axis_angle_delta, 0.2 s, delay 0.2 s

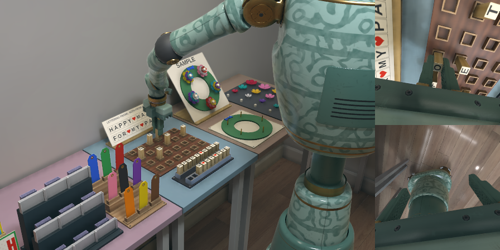R 379 -161 85, 0 0 -100, 0 -100 0, 110. L 304 573 43, 0 0 -100, -59 -81 0, 15. Base. Camera -1210 314 924, 87 8 -49, 10 -99 1

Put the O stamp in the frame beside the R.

left position: -1.6 -1.0 4.9; rotation: -0.67 0.45 0.60 0.1; gripper: 0.0
